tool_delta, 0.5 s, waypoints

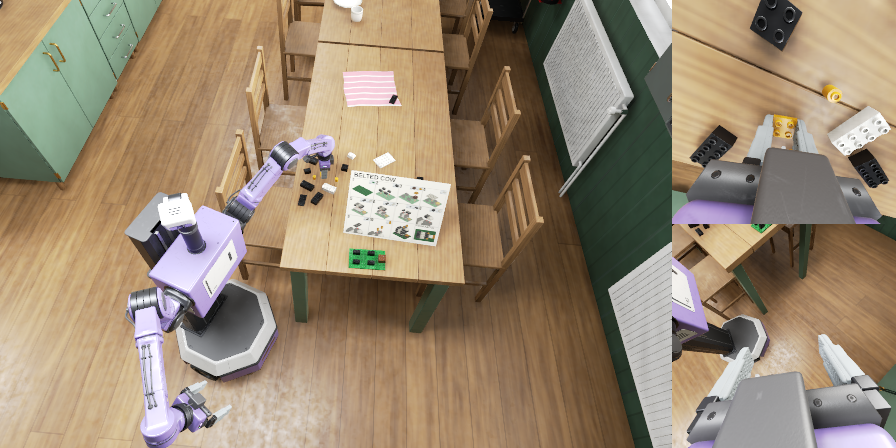R -301 1348 268, 41 77 49, 77 0 -64, 94. L 6 1668 1387, 0 100 0, 13 0 -99, 31. Base. Camera 2431, 3 84 55, 100 -4 0

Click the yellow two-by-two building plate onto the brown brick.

R500500500 L497528464500500501471 B500500500
